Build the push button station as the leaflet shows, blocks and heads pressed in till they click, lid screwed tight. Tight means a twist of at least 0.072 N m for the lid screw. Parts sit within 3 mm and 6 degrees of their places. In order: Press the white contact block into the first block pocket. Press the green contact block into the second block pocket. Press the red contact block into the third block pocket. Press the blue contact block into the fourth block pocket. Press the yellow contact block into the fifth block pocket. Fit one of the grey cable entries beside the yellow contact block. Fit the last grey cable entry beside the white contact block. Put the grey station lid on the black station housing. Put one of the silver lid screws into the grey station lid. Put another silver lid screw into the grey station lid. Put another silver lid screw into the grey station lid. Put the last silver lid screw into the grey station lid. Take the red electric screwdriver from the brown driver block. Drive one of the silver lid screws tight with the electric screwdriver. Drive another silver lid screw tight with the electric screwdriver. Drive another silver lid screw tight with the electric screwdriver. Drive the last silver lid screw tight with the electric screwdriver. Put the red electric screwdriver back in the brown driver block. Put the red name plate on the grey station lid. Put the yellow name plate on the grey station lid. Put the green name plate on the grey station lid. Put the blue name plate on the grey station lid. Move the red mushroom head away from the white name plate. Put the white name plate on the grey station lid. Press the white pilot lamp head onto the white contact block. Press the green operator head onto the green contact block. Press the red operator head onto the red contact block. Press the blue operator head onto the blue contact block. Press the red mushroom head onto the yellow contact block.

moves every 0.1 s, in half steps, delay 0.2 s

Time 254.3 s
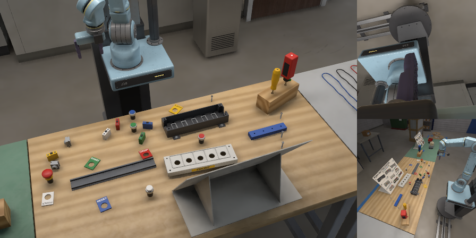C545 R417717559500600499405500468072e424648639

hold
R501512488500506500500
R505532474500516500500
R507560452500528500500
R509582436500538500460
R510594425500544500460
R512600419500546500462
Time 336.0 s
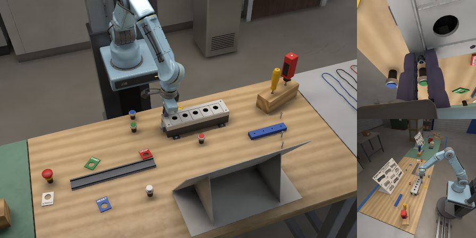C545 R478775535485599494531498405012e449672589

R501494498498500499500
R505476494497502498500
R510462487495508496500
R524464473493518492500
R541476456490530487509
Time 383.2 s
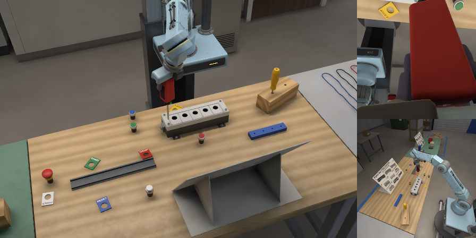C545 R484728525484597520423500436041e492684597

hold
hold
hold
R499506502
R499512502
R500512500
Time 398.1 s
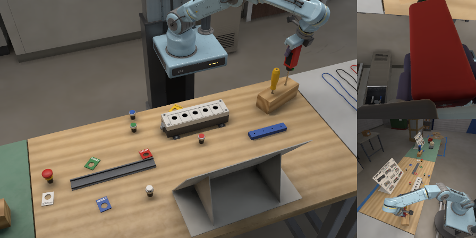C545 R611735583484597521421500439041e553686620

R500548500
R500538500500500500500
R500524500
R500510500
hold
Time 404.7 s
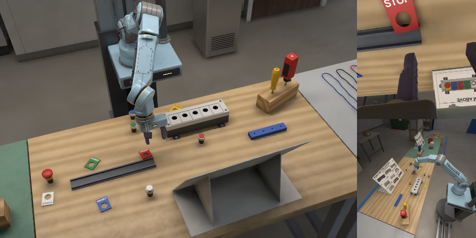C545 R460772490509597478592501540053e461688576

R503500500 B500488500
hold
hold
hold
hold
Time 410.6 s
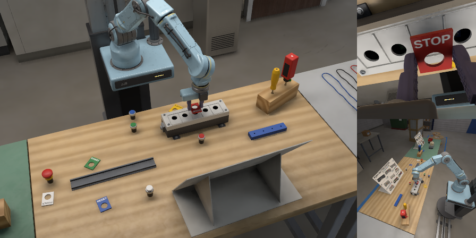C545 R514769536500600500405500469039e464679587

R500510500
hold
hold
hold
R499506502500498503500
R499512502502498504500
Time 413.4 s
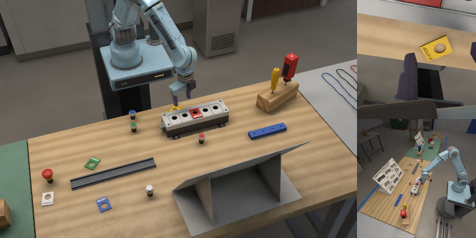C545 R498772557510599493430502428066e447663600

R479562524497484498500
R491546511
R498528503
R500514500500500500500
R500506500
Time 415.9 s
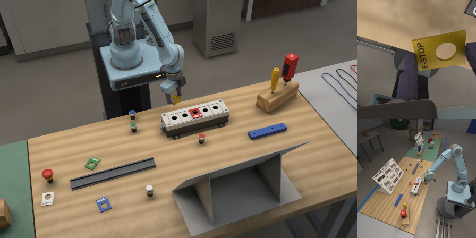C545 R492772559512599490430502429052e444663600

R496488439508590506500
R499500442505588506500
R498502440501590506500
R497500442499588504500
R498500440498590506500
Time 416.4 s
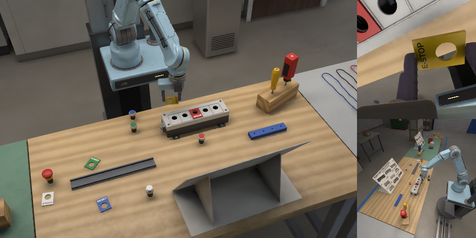C545 R491766542499600492401500511052e453666599

R498500440495590506500
R498500443495586506500
R497500448494578505500
R497504455492568507500
R498510466492552504500
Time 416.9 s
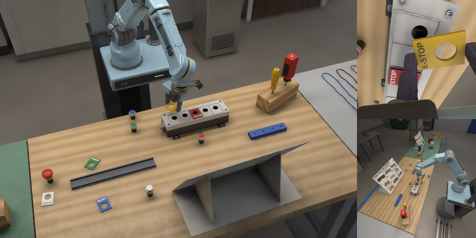C545 R491766527488599494441497580052e465675593

R499518474493536502500e516524482
R498524486496522502500e509520485
R500526497
R500518500
R500508500
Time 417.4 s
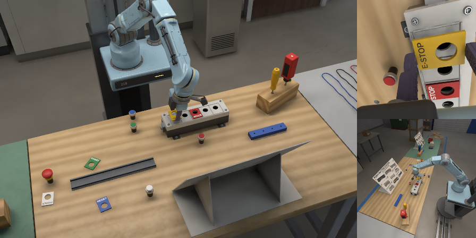C545 R490771521484598494468500595052e470681590

R500502500
hold
hold
R500506500501500498500
R500512500
R500514500500500497500
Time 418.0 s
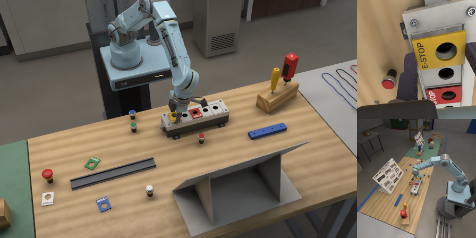C545 R490772521484599494468500595052e470681589

R502510501
R500506500500500500500
hold
hold
hold
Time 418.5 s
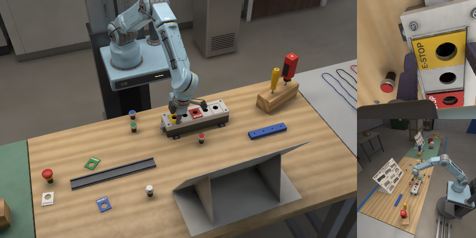C545 R490774521485599494468500595052e470682588

hold
R500500500500500500515
R500500500500500500506
hold
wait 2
R500498500
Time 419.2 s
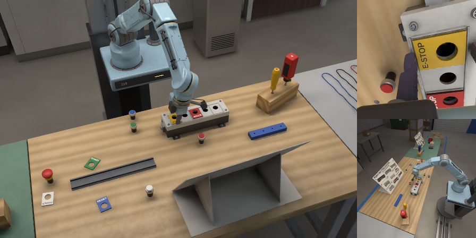C545 R490774521485599494468500595059e470682588

R500494497
R495476496500494500500
R485462493503486500507
R464466488506472499500
R445482480508456499500
R424492472511436499500
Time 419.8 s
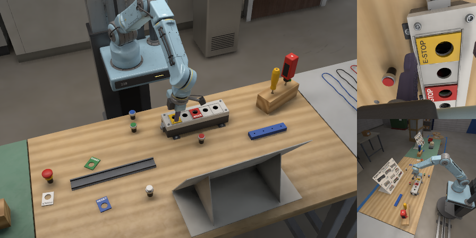C545 R487768519486599495457499590066e466679589

R407498467511424499500
R401502464511420499500
R403500466511418499500
R406498465510418497500
R406500465510420497500
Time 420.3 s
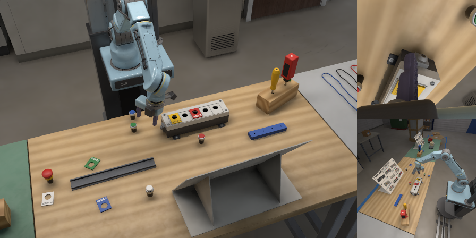C545 R462767511490599496409492541066e446678581

R406500465508422496500
R404502464508420496500
R404500467505420496500
R406500465505420496500e410524479
R404502464505420496500e391538477
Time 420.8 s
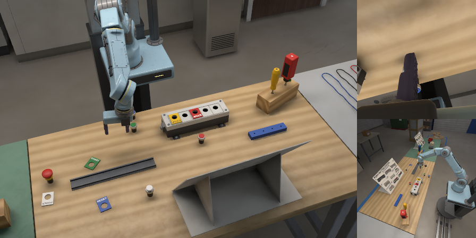C545 R436767501495600498406495468066e425681575

R404518464504422495500e397548476
R413536469502428494500
R434556477502442497500
R458574486501464498500
R482566494498482499500
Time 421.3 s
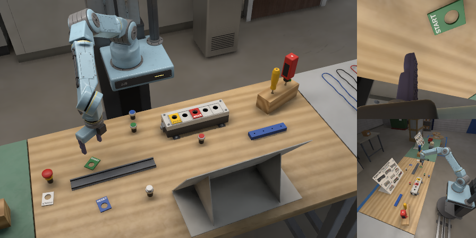C545 R412775493499600500447500415066e402694568

R494548498
R500524500500500500500
R500512500
hold
R500500500
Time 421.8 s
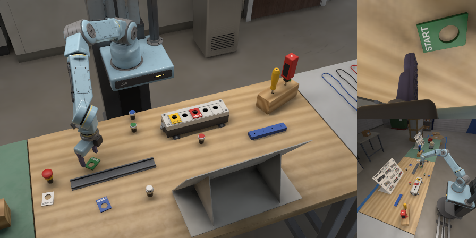C545 R410786492500600500454500411066e400700565

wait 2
R506514495500496500500
R512526491500494500500
R507526490500496500500
R502516491500498500460
R499510494500498500460
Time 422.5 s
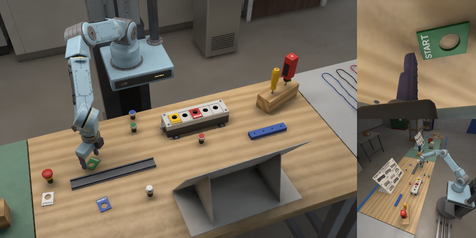C545 R411789491500600500456500410066e401703563

R500504497500500500460
R499498502500500500460
R500500500500500500490
R500500500500500500490
R500496500500500500490
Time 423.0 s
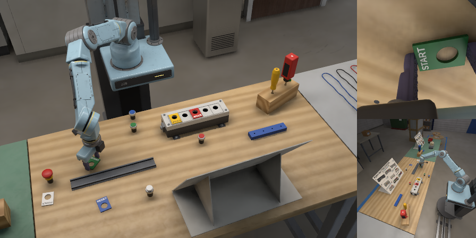C545 R411791490500600500457500410053e401704562

R500472500
R504446501500504500500
R520414507500512500500
R539398515500524500500
R566408526500540500500
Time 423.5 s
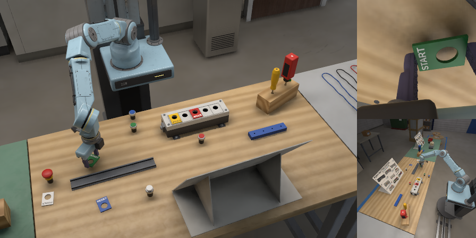C545 R412783490500600500455500411053e403698565

R593428536500556500500
R611460542502566501500
R617482545502572501500
R621494545500574500500
R622498548500574500500
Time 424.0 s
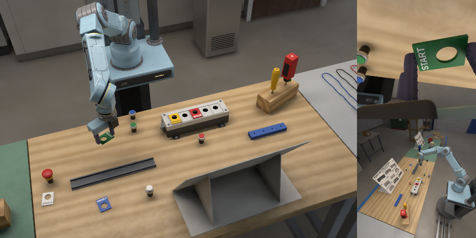C545 R435764499500600500419500442053e419683573

R620500547500574500500
R621500545500576500500
R623500547500576500500
R620500544500574500500
R619500546500574500500e574500522
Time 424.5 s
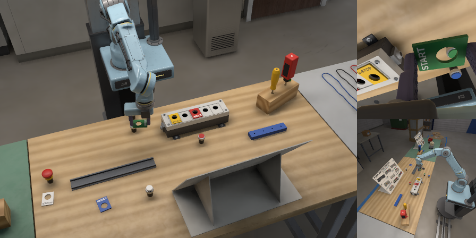C545 R465763510500600500400500503053e437678579

R619500546500574500500e574506522
R621500545500576500500e580510524
R620500544500574500500
R607500542500566500500
R592504535500556500500
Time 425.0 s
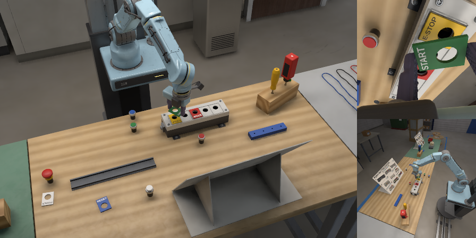C545 R502763524500600500431500572053e463679587

R569518525500542500500
R553536520500532500500
R525538509498518499500
R508532503
R500520500
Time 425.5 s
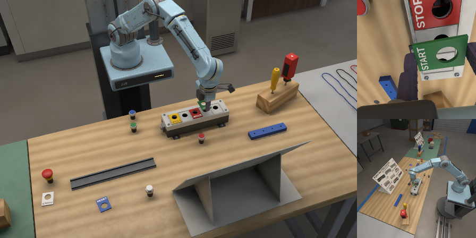C545 R522768532499600500467499594053e476685590

R500510500
hold
R500500500
hold
hold
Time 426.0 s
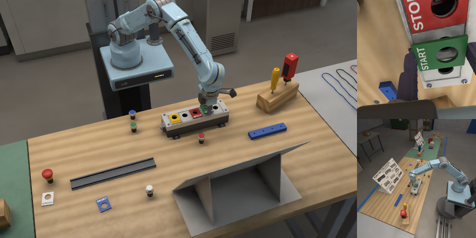C545 R522772532500600500468500595053e476686589

R497506500501500498500
R497512500500500497500
R497514500500500497500
R499510502
R500506500
hold
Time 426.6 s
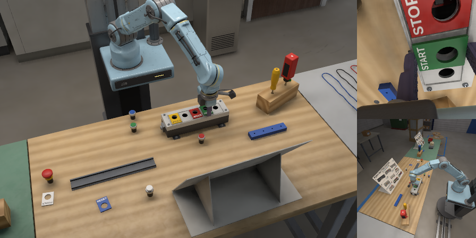C545 R522774532502600500468501595053e476686589

hold
R500502500500500500515
R500502500500500500506
hold
hold
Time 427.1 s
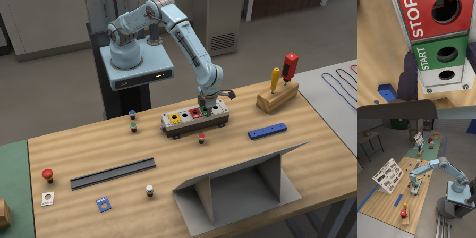C545 R522775532502600500468500595062e476686588

hold
hold
hold
hold
hold
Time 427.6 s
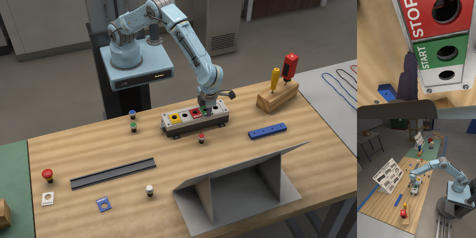C545 R522775532502600500468500595060e476686588

hold
R500500500
R501498498
R498486496498498499500
R492466491497494500500
R480462480494484501460
R465474463492470501460
R445486443486456502461
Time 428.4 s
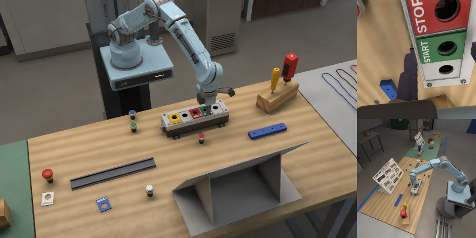C545 R520769530502600498462503592055e474684589

R428496427482440504500
R418500417478430509500
R411500409477426513500e438502463
R409498408478426516500
R407500404477424517500
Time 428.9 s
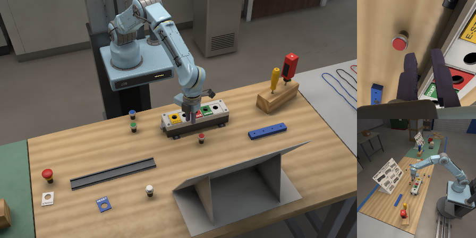C545 R500767510501598481418512556016e460683582

R409500408476424522500
R409498408476426525500
R409498405475428529500
R409500405476430532500
R411498409477430533500
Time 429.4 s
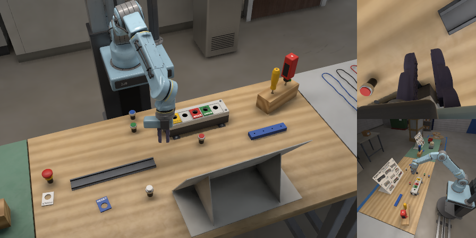C545 R475767484501592461401495487016e444687572

R409498408475432536500
R409498405475434539500
R412498407476436542500
R409498408476438545500
R413498410476442547500
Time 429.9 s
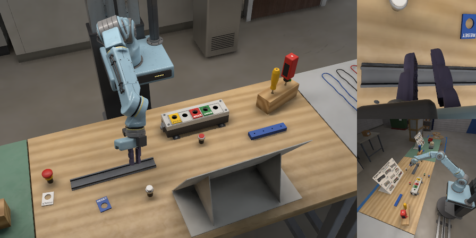C545 R450767458501581442436456437016e428698562

R419508415477448546500
R427526421480452543500
R443548439484464533500
R464568462489478521500
R483566479493488512500
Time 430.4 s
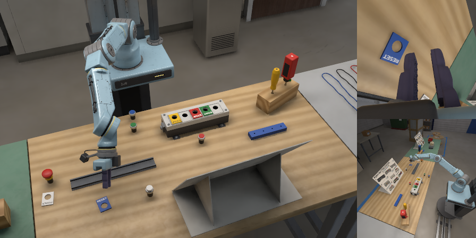C545 R428772437500570429492429430016e416720553

R495550491
R501530496
R503514500
hold
hold
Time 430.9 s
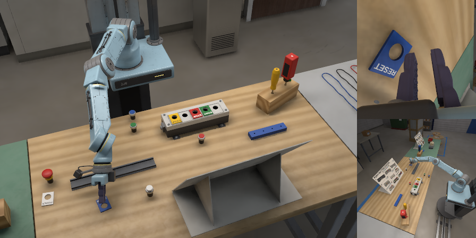C545 R426783435500568426500426432016e416730551

hold
R498516499502500501500
R498530499504500501500
R501530498
R501518498
R500512500
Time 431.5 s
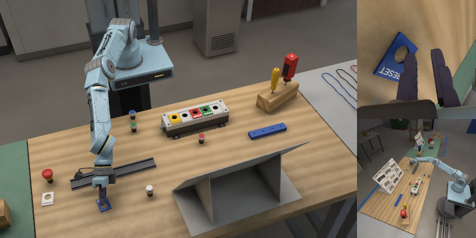C545 R426787435500569428500428431016e417732550

hold
R505504509506498499500
R515504519514498501500
R528504529522496501500
R538504536526494499500
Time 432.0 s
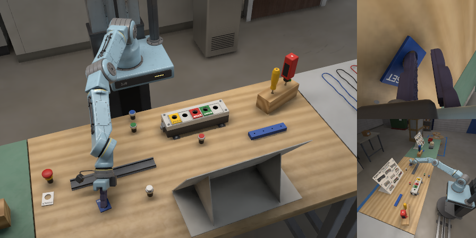C545 R427789436501571430501430429016e417733550

R537504541527496501500
R538504539526496502500
R541504539526494502500
R542504540524494501500
R546504538522494501500
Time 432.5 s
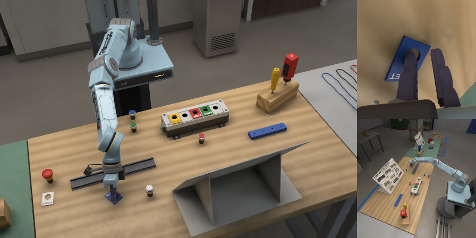C545 R436790445502585448505448415016e422729551

R554504539519492502500
R557504534512490501500e512486504
R564502532506490499500
R568502530503490500500
R574502529500490500500
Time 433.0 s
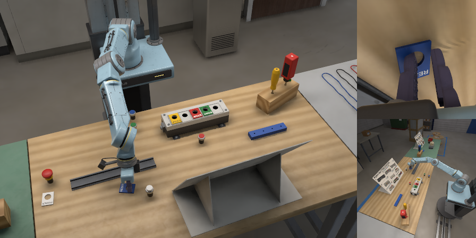C545 R450790456505593462512462408016e426725552

R573502526500488500500
R572502528500488500500
R570502531500490500500
R570502536500488500500
R566502538500488500500
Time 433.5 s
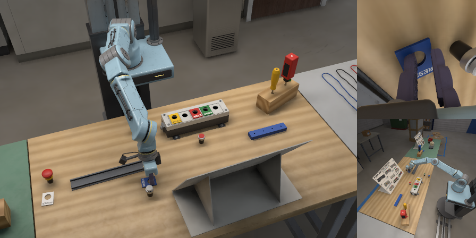C545 R470790463508593464522463410016e434719554

R564502544500490500500
R559502548500490500500
R555502550500490500500
R542502540500492500500
R529502528501494498500
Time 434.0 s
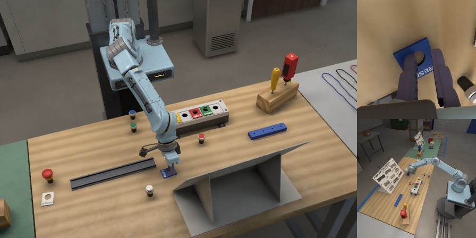C545 R487790475512593465531463412016e440711557

R515502514501496498500
R507502508
hold
hold
hold
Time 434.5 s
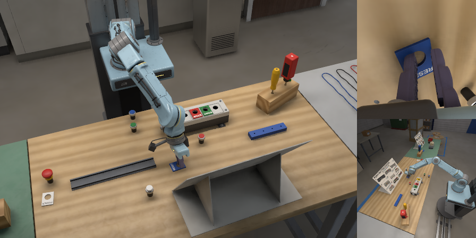C545 R493790481514593465534463414016e441709558

R500494497
R500486497
R500466497501506498500
R501456498504516495500
R503466502509532489500
R505484506514550485540e509498502
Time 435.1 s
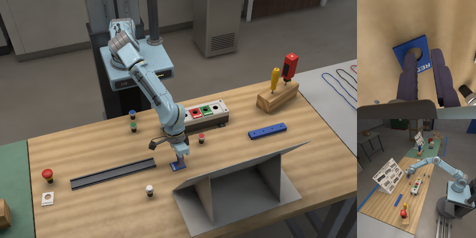C545 R493786481514593466531463412016e442707559

R507498508519570482540
R508502509521586479540
R510502510521594479540
R510500510522592481530
R510500510521590483500
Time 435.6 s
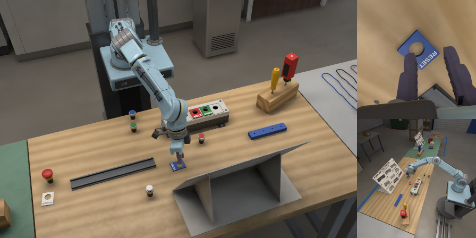C545 R495783483511596473468478408043e447707560

R508500509518584486500
R507500508515568491500
R505504506509550495500
R502512504505530496500
R502520501503512500500
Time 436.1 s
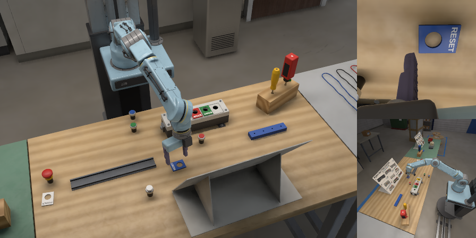C545 R497782485507598483411498454066e454709561

R500518500
R500510500500502500500
hold
hold
hold
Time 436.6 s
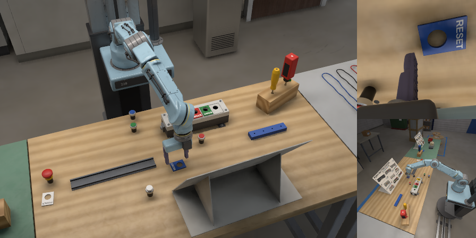C545 R497786485506598484407500463066e455711561

hold
R502512491
R502522484
R501524486
R496516492500500500460
R495508496500500500460
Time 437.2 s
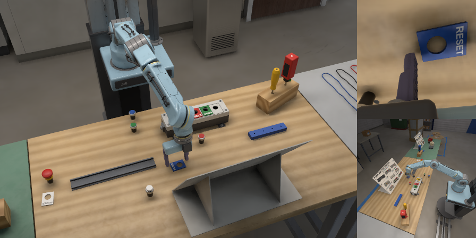C545 R498789483506599484407500463066e456716559

R497502498500500500460
R500500500500500500460
R500500500500500500490
R500500500500500500490
R500496500500500500490
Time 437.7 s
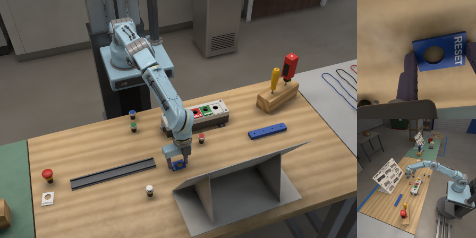C545 R497791482506599484407500463053e456717559

R502474501500498500500
R501448506500496500500
R500418520502486501500
R499404537503470502500e475430523
R499410567503446502500
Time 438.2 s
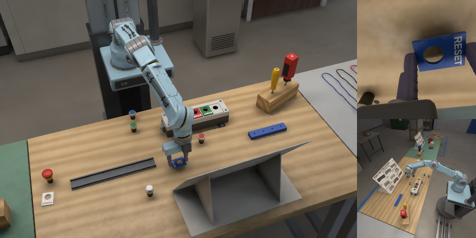C545 R497783484506599484408500461053e455710561

R498434594505426504500
R500464608505416504500
R499486613504412501500
R498498612504410498500
R499500610502412497500
